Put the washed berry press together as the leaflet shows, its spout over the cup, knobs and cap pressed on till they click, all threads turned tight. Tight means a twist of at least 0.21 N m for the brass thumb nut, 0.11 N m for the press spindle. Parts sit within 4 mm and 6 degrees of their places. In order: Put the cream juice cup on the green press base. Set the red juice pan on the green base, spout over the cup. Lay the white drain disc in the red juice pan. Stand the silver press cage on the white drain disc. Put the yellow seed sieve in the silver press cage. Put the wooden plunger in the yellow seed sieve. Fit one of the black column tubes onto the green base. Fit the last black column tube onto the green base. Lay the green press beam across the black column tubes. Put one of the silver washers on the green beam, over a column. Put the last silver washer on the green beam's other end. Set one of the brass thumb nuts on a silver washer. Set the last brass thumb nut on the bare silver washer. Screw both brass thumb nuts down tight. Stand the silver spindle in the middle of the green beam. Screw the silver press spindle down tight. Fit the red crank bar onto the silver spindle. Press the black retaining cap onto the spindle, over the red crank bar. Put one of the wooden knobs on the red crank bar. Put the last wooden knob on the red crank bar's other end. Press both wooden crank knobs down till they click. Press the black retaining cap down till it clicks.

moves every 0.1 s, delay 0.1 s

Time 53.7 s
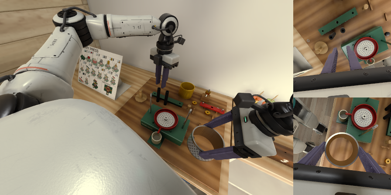C545 R550587292467593518548500588103e590488215 L518586362500600500563500422030e444519345 E546545

R489452516500506500500
R485456522500506500500
R481461529500506500500
R477469535500506500500e471491522
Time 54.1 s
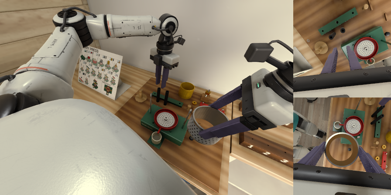C545 R545566300469593521556500583103e582481218 L518586362500600500563500422030e444519345 E546545

R473478539501506500500
R472490541501507500500
R472502540501507500500
R476519534501506500500
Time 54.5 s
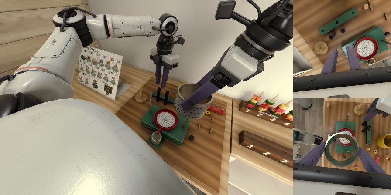C545 R533559317471593523564501577103e568483232 L518586362500600500563500422030e444519345 E546545

R482534527501506500500
R489545519501506501500e499526522
R495550512501506500500e511531518
R497551507501506500500e511530515
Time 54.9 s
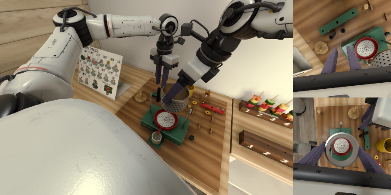C545 R525575328474593526571500570103e566494242 L518586362500600500563500422030e444519345 E546545

R497548505501506500500e508528513 L500500500
R497541504500505500500e507527511
R498532503500504500500e507525509
R499521502e505518505
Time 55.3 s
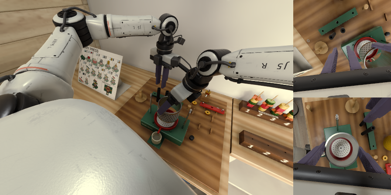C545 R524593330476593528576500565103e568503247 L518586362500600500563500422030e444519345 E546545

R500512500500501500500e503510503
R500505500
hold
hold
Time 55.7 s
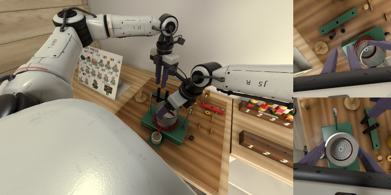C545 R524600331477593529578500563103e569509249 L518586362500600500563500422030e444519345 E546545

hold
hold
R500501500
R501504500
R501505499
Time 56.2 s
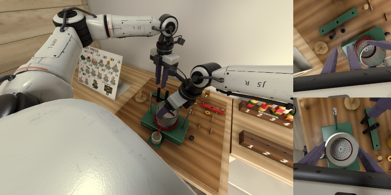C545 R524601331477593529578500563103e569509249 L518586362500600500563500422030e444519345 E546545

R500504499
R500504500
R499504500e503506500
R500504500e505508500
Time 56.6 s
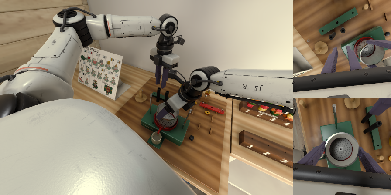C545 R524603331477593529578500563103e570510249 L518586362500600500563500422030e444519345 E546545

R500504500e505507499
R500504500
R500504500
hold
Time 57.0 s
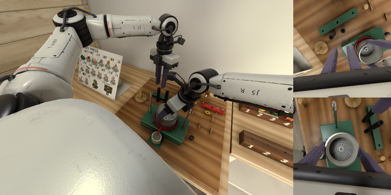C545 R524605331477593529578500563103e571514249 L518586362500600500563500422030e444519345 E546545

hold
R500500500
hold
R500500500500500500511
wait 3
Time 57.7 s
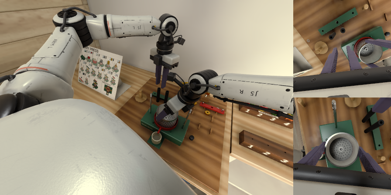C545 R524606331477593529578500563114e571514249 L518586362500600500563500422030e444519345 E546545

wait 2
R500500499 L501500500500500500540
R501493498 L505502503500500500540
R503484498 L511505507501500498540
R508471495 L521509513503500496540
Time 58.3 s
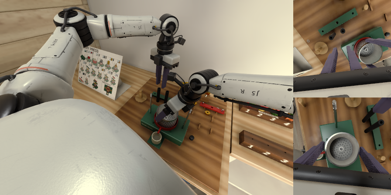C545 R524604331477593529578500563114e571513249 L519587362500600500563500422040e445519345 E546545

R511460491500501500460 L531512518504500495540
R514453489499504500460 L538513522505500494540
R518453487498508499460 L541514524506500493520e527502500
R525459482497516499500 L541515525506500493500e529504499
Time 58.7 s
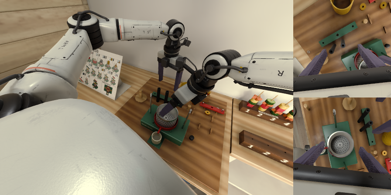C545 R530585327478593530581500559114e576500240 L534592371509599506563500422111e457521346 E546545

R532466477496522498460 L542515526506500493500
R539477471495524498478e503466470 L543514526507500493500
R543488468495525498500 L543514525507500493500
R545495466495526499500 L541513524506500493500
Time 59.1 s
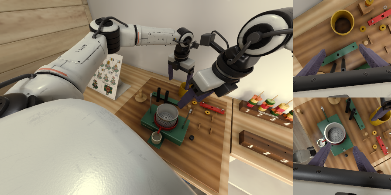C545 R545572315491595530596500529060e578485226 L553599382518597515563500422111e473526344 E546545

R546501466495526499500 L538512523506500493500
R545505466494525500500 L531511520505500494500
R544507465494525500500 L524511515504500495500
R544509465495525500500 L516509510503500496500
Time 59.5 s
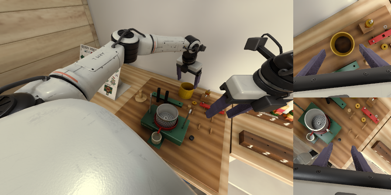C545 R565573300502597524599501489060e582479215 L568605391526594521562500422111e485533341 E546545

R543511465495525501500e514501479 L508506506
R543512466495525502500e524512479 L503503503501500499500
R543513466495525502500e530520477 L501501501
R543512466495525502500e531523475
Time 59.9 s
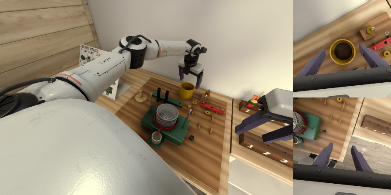C545 R582577286507598516590501457060e588481207 L571607393529593523562500422111e488534340 E546545

R542511465495525502500e530526473
R542511465496526503500e528529471
R542511466497526503500e525531470
R541509467497525503500e521531471
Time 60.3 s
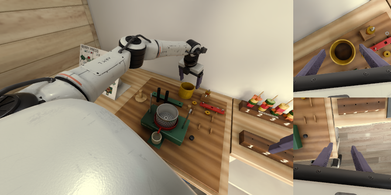C545 R603583268506600506562501422060e605496190 L571607393529593523562500422111e487534340 E546545

R539508468497524504500e513523475
R534506473498520504500e507515479
R526503478498516502500e506514483
R518502485499511501500e505511489
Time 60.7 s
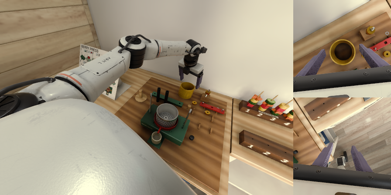C545 R619586255501600501532501405060e609505180 L571607393529593523562500422111e487534340 E546545

R510502492499506501500e502506494
R505501497499503500500
hold
hold
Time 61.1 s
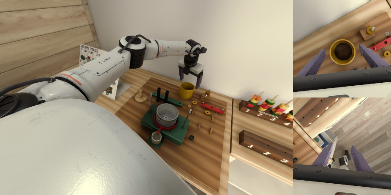C545 R623586252500600500523500403060e610507179 L571607393529593523562500422111e487534340 E546545

R499500500
hold
L500504500
L499508500
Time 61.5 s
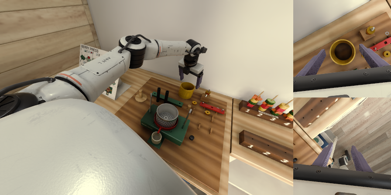C545 R623586252500600500524500403060e610507179 L571607393529593523562500422111e487534340 E546545

L499512500
L499514500
L500511500
L500506500
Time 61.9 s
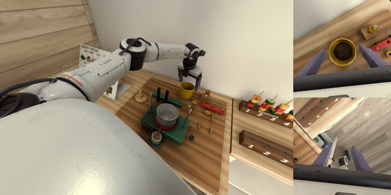C545 R623586252500600500524500403060e610507179 L571612393529593523562500422111e487537339 E546545

L500503500
hold
hold
L500500500500500500476
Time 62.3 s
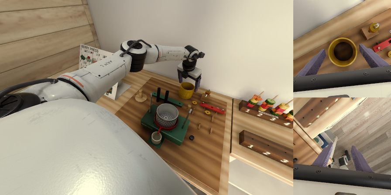C545 R623586252500600500524500403060e610507179 L571613393529593523562500422111e488537339 E546545

hold
hold
hold
hold
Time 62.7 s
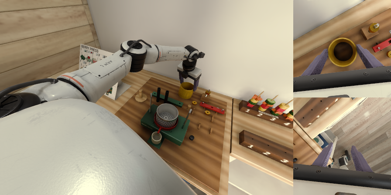C545 R623586252500600500524500403060e610507179 L571613393529593523562500422093e488537339 E546545

hold
L500500500500500500493
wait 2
L499494498500501500500
L496487494500502500500
L490477486500504500500
L485469478500506500500
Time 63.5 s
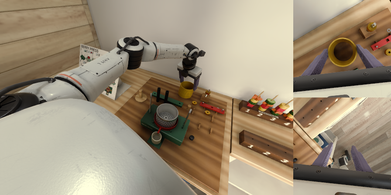C545 R623586252500600500524500403060e610507179 L568608390530593523560500420093e482533342 E546545

L481465472500508500500
L479465469499509500500
L477466467499509500500
L476467465499509500500e464480502
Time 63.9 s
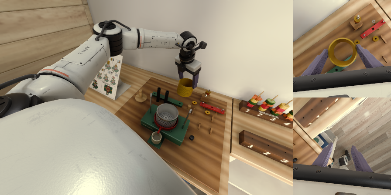C545 R623586252500600500524500403060e610507179 L559592377533592519549501413093e464524346 E546545

L475470464499509501500
L475472462499509501500
L474475461499509501500
L473478461499509500500
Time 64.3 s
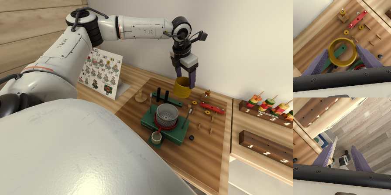C545 R623587252500600500524500403060e610507179 L548580360535593515537501407093e449518345 E546545

L472483459499509500500
L471488458499508501500
L471496458499508501500e473501495
L472504460499508501500e474504495
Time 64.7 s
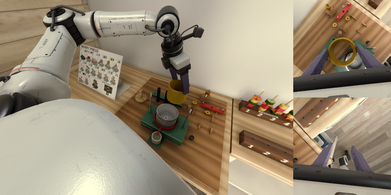C545 R623587252500600500524500403060e610507179 L535575342537593510525501403093e436518343 E546545

L477509467499507500500e479506495
L483510474500506500500
L489508483500504501500
L494507491499502501500
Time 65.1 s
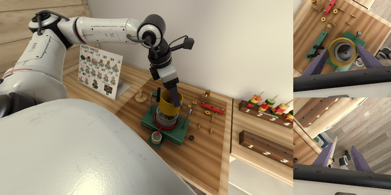C545 R623587252500600500524500403060e610507179 L527579331537593507516501401093e429521342 E546545

L498504497499501500500
L499501499
hold
hold
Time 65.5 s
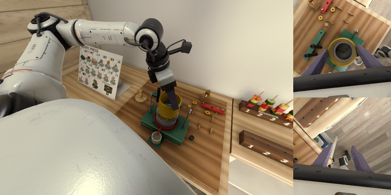C545 R623587252500600500524500403060e610507179 L526580330537593506515500401093e428521342 E546545

hold
L500502500
L500504500
L500505500
L500504500
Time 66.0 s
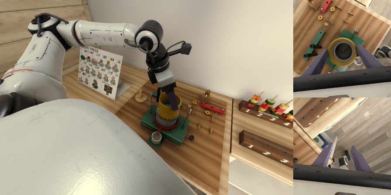C545 R623587252500600500524500403060e610507179 L526582330537593506515500401093e428522342 E546545

L500504500
L500504500
L500504500
L500504500
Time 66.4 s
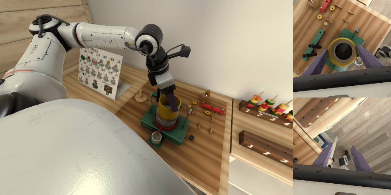C545 R623587252500600500524500403060e610507179 L526583330537593506515500401093e428522342 E546545

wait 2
L500500500
hold
L500501500
L500505500
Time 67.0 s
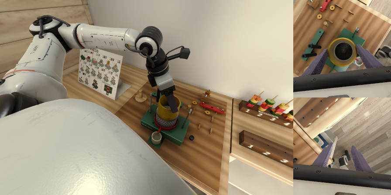C545 R623587252500600500524500403060e610507179 L526584330537593506515500401093e428523342 E546545

L500510500
L500519500
L500525500
L500524500
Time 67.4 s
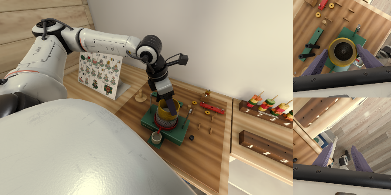C545 R623587252500600500524500403060e610507179 L526592330537593506515500401093e428525342 E546545

L500519500
L500514499
L500508499
L500504500
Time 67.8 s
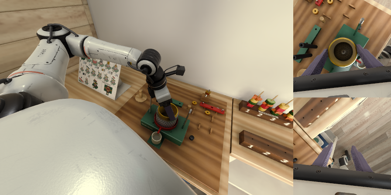C545 R623587252500600500524500403060e610507179 L527599330537593506515500401093e429528343 E546545

Le499497500
hold
L499501500
L500500500
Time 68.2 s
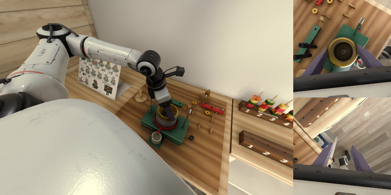C545 R623587252500600500524500403060e610507179 L527599330537593506515500401093e429527343 E546545

hold
hold
hold
L500500500500500500511
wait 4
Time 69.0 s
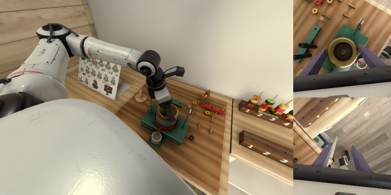C545 R623587252500600500524500403060e610507179 L527599330537593506515500401104e429527343 E546545

L500496501
L499489502500501501500
L494480508500500503500
L488472517499500504460
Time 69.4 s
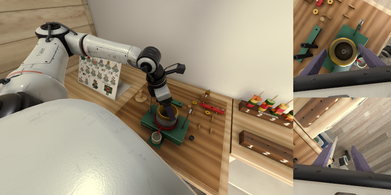C545 R623587252500600500524500403060e610507179 L525594331535593506515501401104e428526342 E546545

L483467525499500505460
R500500500 L479466530499500507460
L477471534499500507500
L475478538499500507460
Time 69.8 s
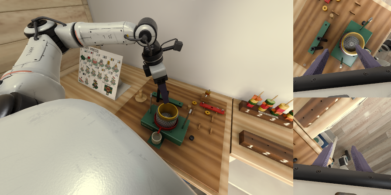C545 R623587252500600500524500403060e610507179 L517580344527596504515500401066e423524340 E546545

L472488541499500507473
L471498543500500507500e496499498
L472511541500500507500e498500499
L474521539500499507500e499503500
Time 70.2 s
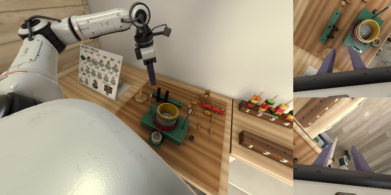C545 R623587252500600500524500403060e610507179 L506577360519598502514500401039e422524339 E546545

L477532534500499507500
L480538530500500506500
L482542525500500506500
L484542522500500506500
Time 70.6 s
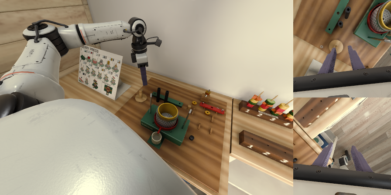C545 R623587252500600500524500403060e610507179 L495595376508600501515500401039e423527341 E546545

L488537518500500505500
L491529514500500504500
L494520509500500503500
L497513505500500502500
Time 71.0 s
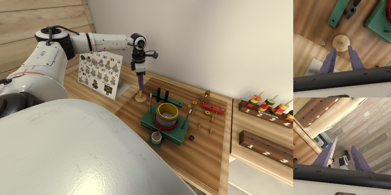C545 R623587252500600500524500403060e610507179 L490608383501600500515500401039e427529342 E546545

L498506502
hold
L500500500
hold
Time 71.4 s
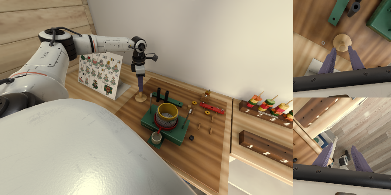C545 R623587252500600500524500403060e610507179 L490610383500600500515500401039e428530343 E546545

hold
L500504499
L500508499
L500513500
L500517500
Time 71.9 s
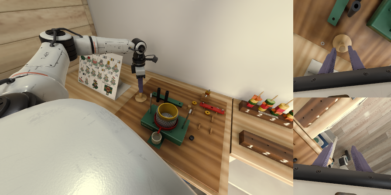C545 R623587252500600500524500403060e610507179 L490613383500600500515500401039e428531343 E546545

L500515500
L500510500e503500501
L500505500e501497500
hold
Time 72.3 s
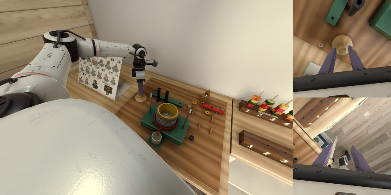C545 R623587252500600500524500403060e610507179 L490618383500600500515500401039e429531343 E546545

hold
L500500500500500500473
hold
hold
hold
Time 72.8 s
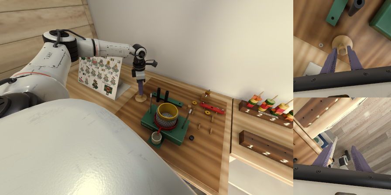C545 R623587252500600500524500403060e610507179 L490618383500600500515500401021e429531343 E546545

hold
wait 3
L501494499
L502486497
L504473494
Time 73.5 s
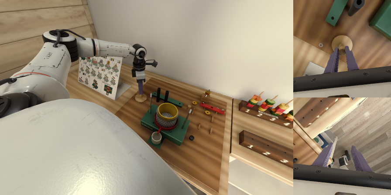C545 R623587252500600500524500403060e610507179 L490616383500600500515500401021e428530343 E546545

L507463490
L508456487
L509453486
L510453485
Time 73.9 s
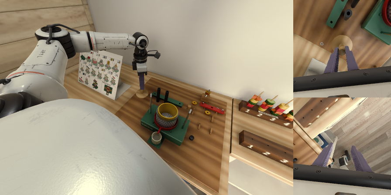C545 R623587252500600500524500403060e610507179 L493602379500600500515500401021e427527342 E546545

L510453484
L511454482e507483500
L514456479
L516459475
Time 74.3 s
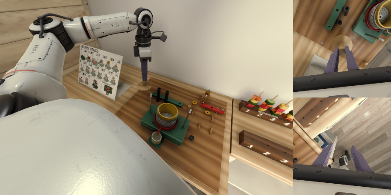C545 R623587252500600500524500403060e610507179 L498578370500600500515500401021e429520342 E546545

L519464472
L522470468
L524477463
L526486460e519485500
